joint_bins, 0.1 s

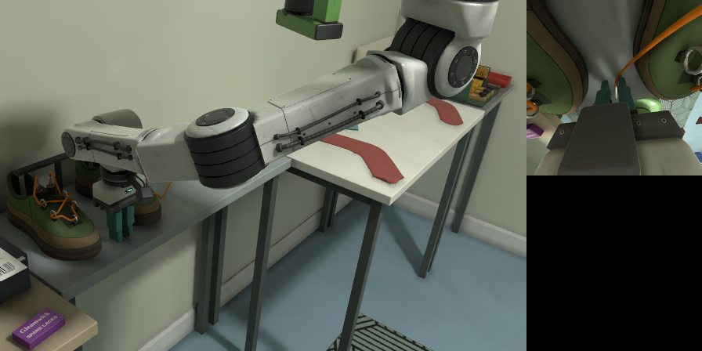R joints -90 73 103 74 -77 -74 -9, 682 390 16, 0 0 -100, 35 -94 0, 18. Torso joints 450. Camera -203 718 664, 70 -54 -47, -56 -82 10

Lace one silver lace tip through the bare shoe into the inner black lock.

128 128 128 128 128 128 128 48 128
